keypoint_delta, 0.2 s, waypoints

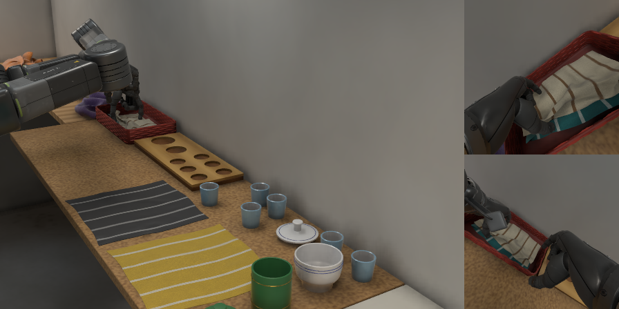R -322 461 1701, -7 99 8, 82 1 57, 48, tips 15 4 125, 15 90 125, 6 44 75, -10 41 66, -21 39 60. L -345 580 1879, 2 99 -10, -91 -3 -42, 49, tips 15 -3 125, 15 -89 125, 6 -44 74, -10 -40 66, -21 -39 59. Base. Camera 602, 0 35 94, 100 0 0

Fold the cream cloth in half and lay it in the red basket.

R500500500504500503496500498t500500500i500500500m500500500r500500500l499500500 L497503499502498500494500496t500500500i500503500m500500501r500500500l500500500 B500500500
